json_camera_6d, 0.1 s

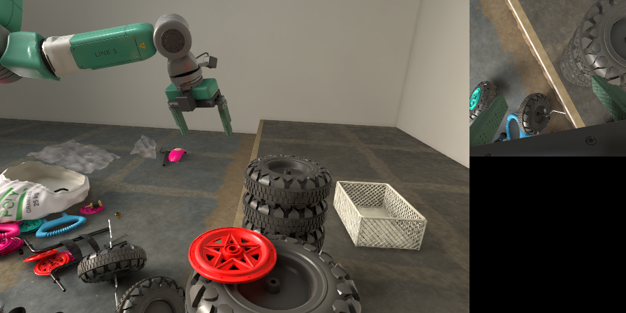R -71 -65 722, 23 77 60, 92 4 -40, 110. Camera 610, 3 -95 -32
{"arm": {"position": [-0.071, -0.065, 0.722], "rotation": [0.333, -0.642, 0.691, 0.915, 0.043, -0.401], "gripper": 0.110}}

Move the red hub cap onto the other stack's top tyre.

{"arm": {"position": [-0.056, -0.042, 0.672], "rotation": [0.305, -0.656, 0.691, 0.893, -0.055, -0.447], "gripper": 0.110}}
